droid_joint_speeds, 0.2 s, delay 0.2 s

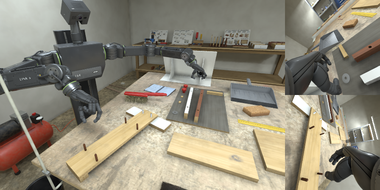R joints 86 48 -79 101 67 -58 -9, 608 -158 153, 39 -24 -89, 53 85 0, 27, tips 12 20 104, 20 59 105, 6 59 105, -8 34 56, -18 33 50. L joints 80 76 -80 62 69 -56 32, 534 652 92, 0 0 -100, -77 -64 0, 27, tips 13 -12 91, 13 -66 91, 5 -37 62, -8 -34 56, -18 -32 50. Torso joints 599. Base. Camera 1089 -268 476, -72 53 -45, 61 79 -3

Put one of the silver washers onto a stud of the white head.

[0.00, 0.00, 0.00, 0.00, 0.00, 0.00, 0.00, 0.67, 0.000, 0.000, 0.000, 0.000, 0.000, 0.000, 0.000, 0.000, 0.000, 0.000, 0.000, 0.000, 0.000, 0.000, 0.000, -0.32, -0.08, -0.05, -0.15, 0.08, 0.33, 0.04, 0.66, 0.000, 0.000, 0.000, 0.000, 0.000, 0.000, 0.000, 0.000, 0.000, 0.000, 0.000, 0.000, 0.000, 0.000, 0.000, 0.000, 0.000, 0.000, 0.00]
